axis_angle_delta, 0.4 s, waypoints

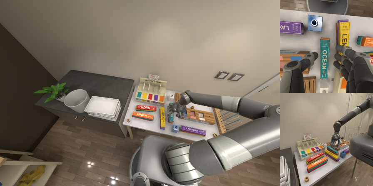R 451 -52 124, -4 8 -100, -1 100 8, 52, tips 0 -39 176, 30 37 178, 0 37 178, -30 36 178. Base. Camera 13 173 950, 59 14 -79, 22 -97 0

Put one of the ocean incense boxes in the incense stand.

position: 0.0 -0.2 -4.3; gripper: 5.2; thumb: 0.0 0.0 0.0; index: 0.0 0.0 0.0; middle: 0.0 0.0 0.1
base: 0.0 0.0 0.0
